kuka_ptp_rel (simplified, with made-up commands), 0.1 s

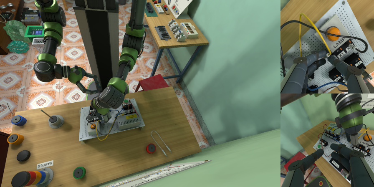R joints -2 -22 109 74 -100 18, 350 2 193, 42 79 -45, 84 -52 -13, 16, tips 0 -17 145, 12 16 147, -12 16 146. L joints -18 6 91 35 -98 71, 490 29 109, 23 -3 -97, -60 -79 -11, 2, tips 0 9 146, 12 -11 147, -12 -10 147. Torso joints 738. Base. Camera 733 119 801, -49 16 -86, 9 99 13

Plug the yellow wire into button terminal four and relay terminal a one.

R: GRIP(15.8)
L: GRIP(0.4)
L: SET_thumb({thumb_x 0.0, thumb_y -7.1, thumb_z -3.3})
L: SET_index({index_x 0.0, index_y 4.6, index_z -2.2})
L: SET_middle({middle_x 0.0, middle_y 4.5, middle_z -2.0})
